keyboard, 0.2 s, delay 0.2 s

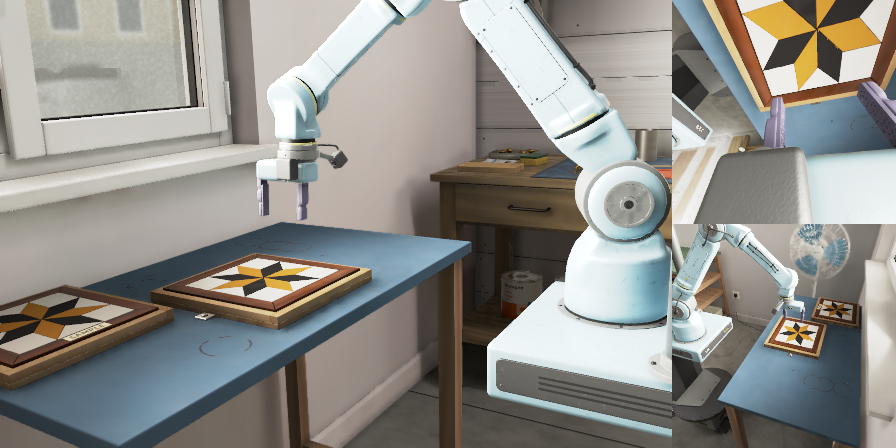R -73 228 1135, -4 100 -4, -83 -1 56, 72. Camera 1146, -1 22 98, 100 4 0

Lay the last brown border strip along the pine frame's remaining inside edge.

> d5 r2 s2
